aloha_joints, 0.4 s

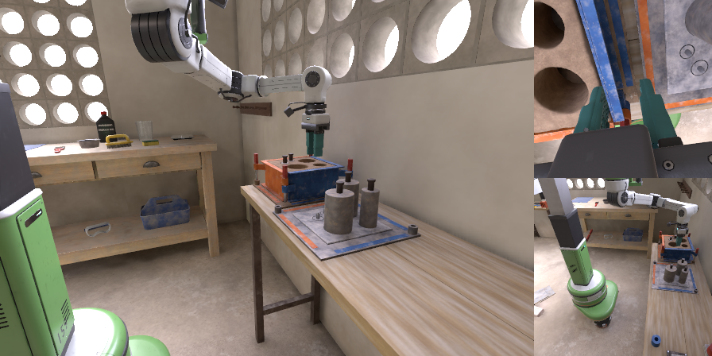R joints -57 75 92 104 -75 -92 -47, 759 18 176, 0 0 -100, -1 -100 0, 34. Torso joints 495. Base. Camera 305 -742 335, 34 90 -27, 93 -36 -3
[-0.996, 1.313, 1.607, 1.823, -1.314, -1.597, -0.819, 0.36, 0.495, 0.000, 0.000, 0.000]

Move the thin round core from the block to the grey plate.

[-1.262, 1.340, 1.635, 1.819, -1.333, -1.568, -0.555, 0.36, 0.496, 0.000, 0.000, 0.000]
